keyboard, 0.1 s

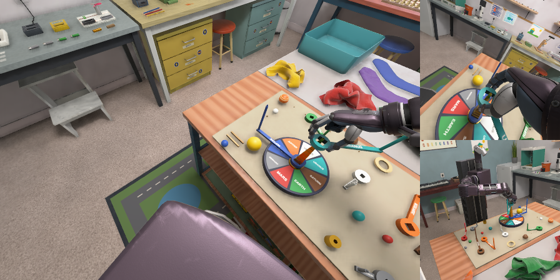R 287 347 214, -27 95 -17, -60 -3 80, 36, tips 12 15 104, 19 63 105, 5 65 105, -8 36 47, -18 35 43. Base. Camera 519, 0 85 53, 100 0 0

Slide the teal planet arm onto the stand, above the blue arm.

> f16 w1 x15
